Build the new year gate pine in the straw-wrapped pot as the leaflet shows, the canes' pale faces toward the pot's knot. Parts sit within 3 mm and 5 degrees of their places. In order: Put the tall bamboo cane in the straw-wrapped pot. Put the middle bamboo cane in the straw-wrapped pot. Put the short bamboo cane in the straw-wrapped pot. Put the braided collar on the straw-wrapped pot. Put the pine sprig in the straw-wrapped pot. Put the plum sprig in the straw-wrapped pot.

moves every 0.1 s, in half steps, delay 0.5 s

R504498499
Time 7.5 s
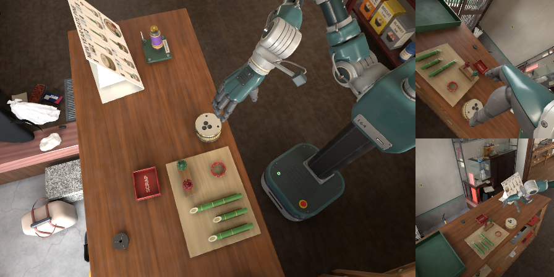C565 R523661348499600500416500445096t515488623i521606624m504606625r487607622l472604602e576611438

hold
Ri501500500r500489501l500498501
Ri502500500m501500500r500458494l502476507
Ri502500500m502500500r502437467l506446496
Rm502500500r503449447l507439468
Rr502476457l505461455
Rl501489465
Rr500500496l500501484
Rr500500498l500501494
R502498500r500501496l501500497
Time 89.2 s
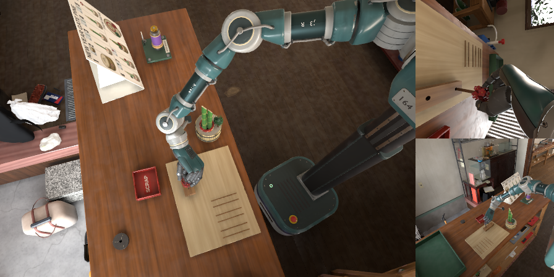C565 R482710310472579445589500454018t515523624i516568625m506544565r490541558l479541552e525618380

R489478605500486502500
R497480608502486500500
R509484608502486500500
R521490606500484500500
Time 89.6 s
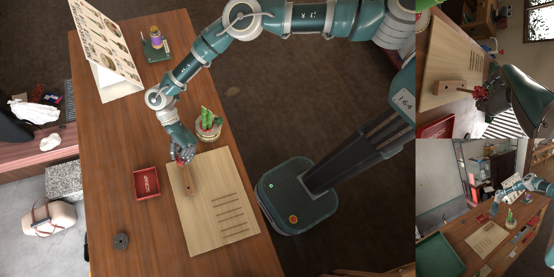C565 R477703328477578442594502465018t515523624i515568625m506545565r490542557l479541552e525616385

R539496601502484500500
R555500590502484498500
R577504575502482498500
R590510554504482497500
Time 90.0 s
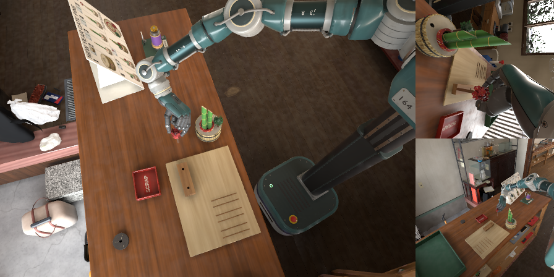C565 R474699351482578440597503475018t515523624i516568625m506545565r490542557l479541552e527618390

R585512523503484495500
R568514497503486495500
R541514489
R515510493
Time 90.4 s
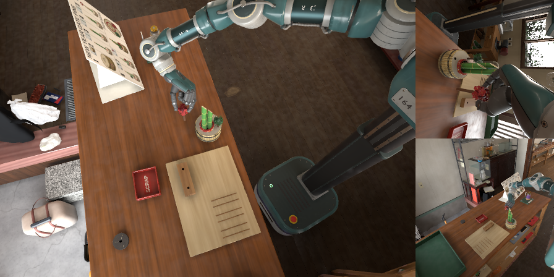C565 R481698373490578438599502487018t515523624i516568625m506545565r490542557l479541552e530617399

hold
R504500499
hold
hold
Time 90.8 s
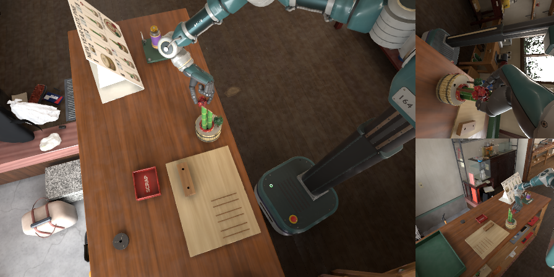C565 R499702380500579439600500499018t515523624i515568625m506545565r490542557l479541552e536611412

hold
hold
R506506501499500504500
R509514503497500509500
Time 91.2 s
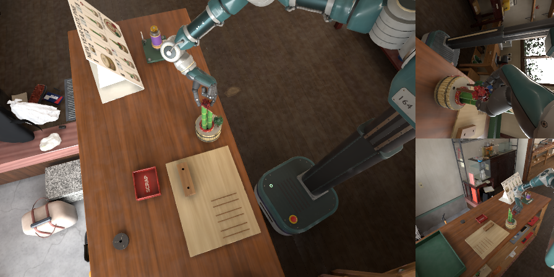C565 R499703379500579439600500500018t515523624i515568625m506545565r490542557l479541552e536611412

R509512503497500507500
R506508499
R504510497
R502510498
hold
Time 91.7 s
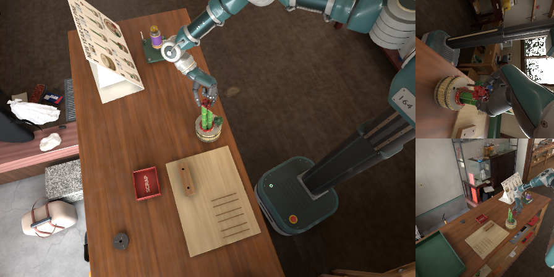C565 R499704379499579439600501500018t515523624i516568625m506545565r490542557l479541552e536611412

hold
hold
hold
R504508499
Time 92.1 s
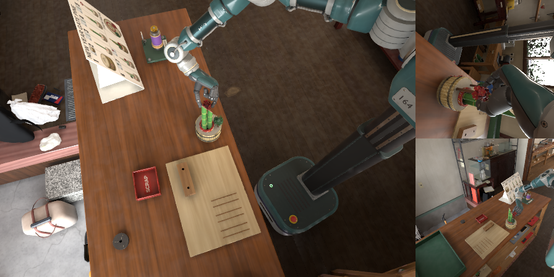C565 R500706380497578438600503500018t515523624i516568625m506545565r490542557l479541552e537613413

R504518499
R504522497
R504520497
R504514499t502507498i500495499
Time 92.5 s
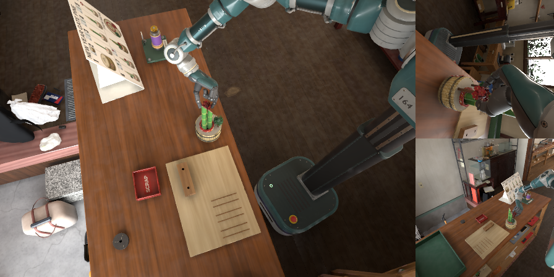C565 R500707380497578438600503500018t515523624i515568625m506545565r490542557l479541552e537613412

R504510499t501505499i500496500
Rt500502500i500499500
R504500497t499499501i501500500
Rt499498500i500501499
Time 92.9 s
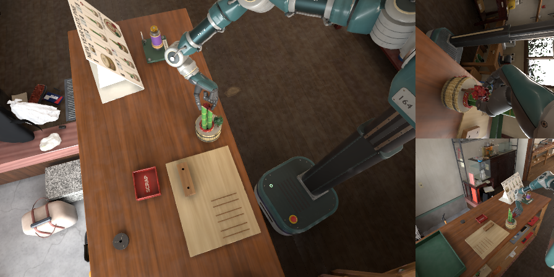C565 R500711380497578438600503500018t515523624i515568625m506545565r490542557l479541552e536616410

Rt500498500i500501500
Rt500497500i500502500
R504498499t500494500i500506500m500500501r500499501l500500501
Rt500495500m500499505r500500503l500499502
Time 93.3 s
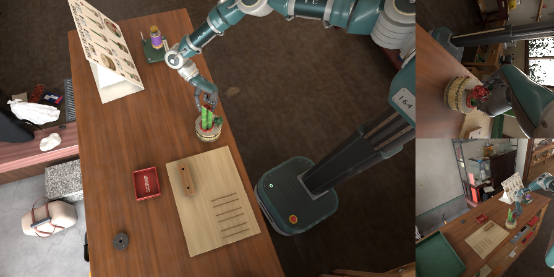C565 R500713380497578438600503500019t515523625i515570625m506545565r490542557l479541552e535618409

Rm500499507r500499504l500498505
Rm500499507
Ri500501501l500500503
Rm500500502r500500502l500500502
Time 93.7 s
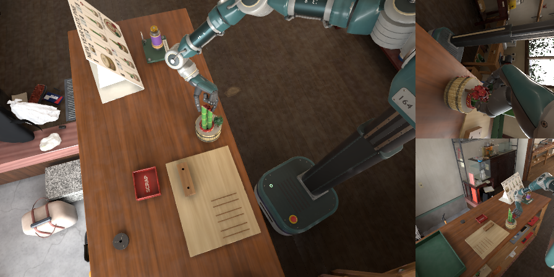C565 R500713380497578438600503500023t515520625i515571625m506545565r490542557l479541552e535618409

Ri500501500m500500501
Rr500500502l500500502
Rr500500502l501500501
R504496499l501500501
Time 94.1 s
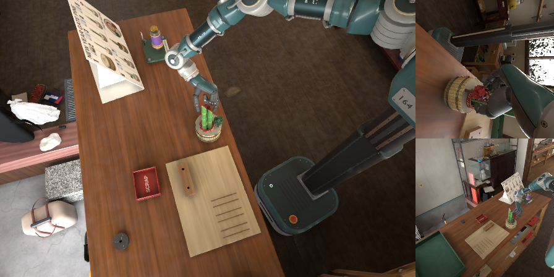C565 R500713380497578438600503500029t515516625i515576625m506543572r490541561l478539557e535618409

R505492505r500500502
R504484512r500499501
R505474517r500499501
R504464522t500497500i500503500
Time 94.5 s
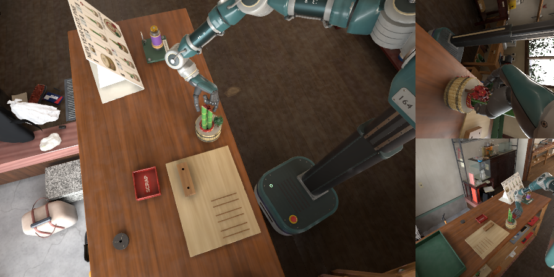C565 R500713380497578438600503500030t515516625i515577625m506543574r490541564l478539559e535618409

R504454524t500492500i500508500
R505448519t500486500i500513500
R505446517t500486500i500514500
R505448515i500509500
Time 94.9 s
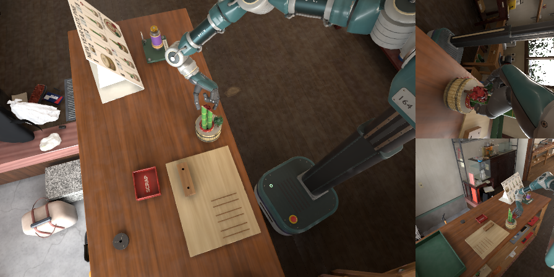C565 R500711382497578438600504500030t515516625i515578625m506543574r490540566l479539559e536616411

R504466510
hold
hold
hold
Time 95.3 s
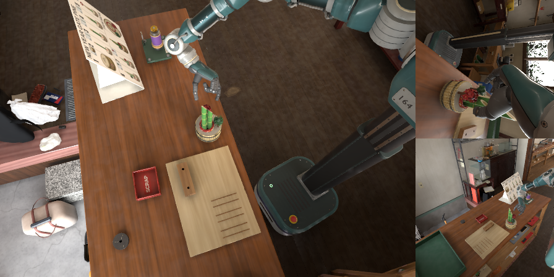C565 R500702386497578438600504500045t515506625i515588625m506543574r490540566l479539559e539611416

hold
hold
hold
R506498499
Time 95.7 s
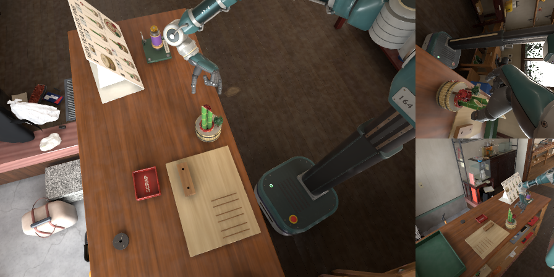C565 R500696388497578438600503500055t515499625i515594625m506543574r490540566l479539559e541608420

hold
hold
hold
hold
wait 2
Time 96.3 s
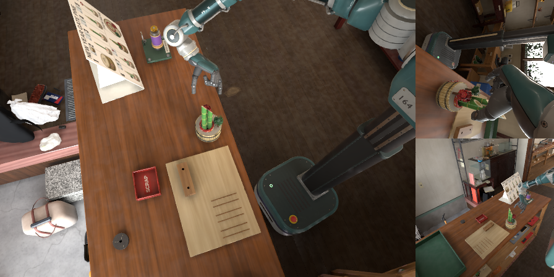C565 R501696388497578438600503500055t515499625i515594625m506543574r490540566l479539559e541608420

hold
hold
hold
hold
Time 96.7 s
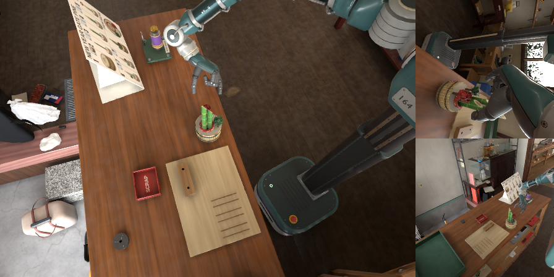C565 R501696388497578438600503500055t515499625i515594625m506543574r490540566l479539559e541608420

hold
hold
hold
hold
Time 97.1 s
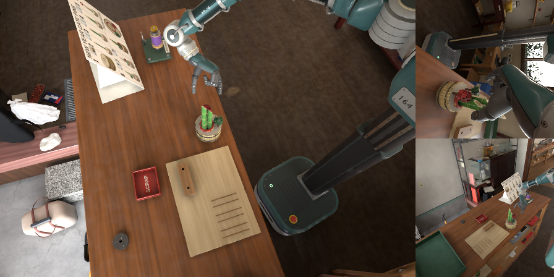C565 R501696388497578438600503500055t515499625i515594625m506543574r490540566l479539559e541608420

done
